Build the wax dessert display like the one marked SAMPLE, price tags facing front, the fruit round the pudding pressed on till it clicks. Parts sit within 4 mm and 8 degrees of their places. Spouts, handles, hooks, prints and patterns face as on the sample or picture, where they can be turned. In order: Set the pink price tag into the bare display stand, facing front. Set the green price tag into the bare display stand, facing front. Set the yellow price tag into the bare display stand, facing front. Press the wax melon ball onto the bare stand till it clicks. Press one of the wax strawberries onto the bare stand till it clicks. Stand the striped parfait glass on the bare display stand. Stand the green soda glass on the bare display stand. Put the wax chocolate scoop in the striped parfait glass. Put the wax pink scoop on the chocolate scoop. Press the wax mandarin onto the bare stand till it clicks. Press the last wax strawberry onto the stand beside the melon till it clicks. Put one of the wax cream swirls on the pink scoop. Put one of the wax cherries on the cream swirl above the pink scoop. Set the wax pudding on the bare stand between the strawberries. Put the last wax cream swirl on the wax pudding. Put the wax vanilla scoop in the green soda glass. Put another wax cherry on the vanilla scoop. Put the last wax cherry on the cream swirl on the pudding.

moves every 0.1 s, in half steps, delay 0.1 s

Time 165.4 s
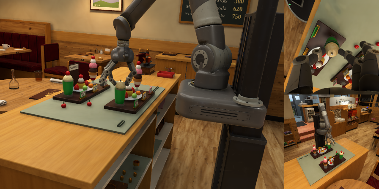C516 R478568542499600500403499478038t500469676i530595676m500530678r470596676e542433504

R500506500
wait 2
Rt500507498m500488497
R500500500t500502499m500496499
Rt500499500m500501500
R500498500t500498500m500502500
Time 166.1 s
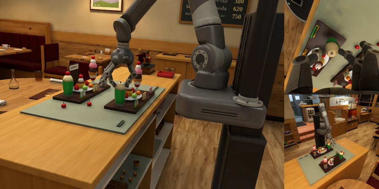C516 R478569542499600500403499478040t500468676i530595676m500531678r470596676e542434505

R498488499t500497500m500503500
R496476499t500496500m500504500
R487458498t500491500i500514493m500507500r500514492
R475444494t500505500i500530481m500495500r500529481
R448448490t500505500m500495500
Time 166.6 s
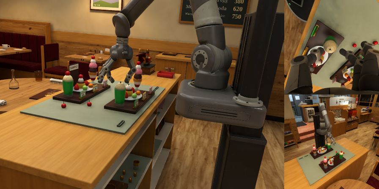C516 R476562542498600501403498478051t500462676i530603672m500537678r470603672e543432502

R423462485t500505500
R402488483t500504500m500495500
R392508480498500499500t500503499i500501499m500495499r500501499e432536540
R388526478t500503500m500497500r500501499e424546542
R390538479t500503499m500496499r500499500
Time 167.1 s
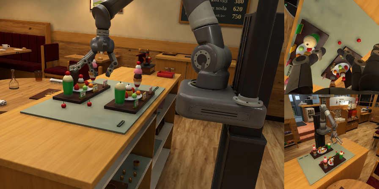C516 R451557537500600500402500478035t500469676i530624657m500528678r470624658e533437506

R393546478t500506499i500496503m500491498r500496504
R397552479502500501500t500501500i500500499m500497500r500501500
R401560481t500499501m500503501
R407564483
R420566485i500502499
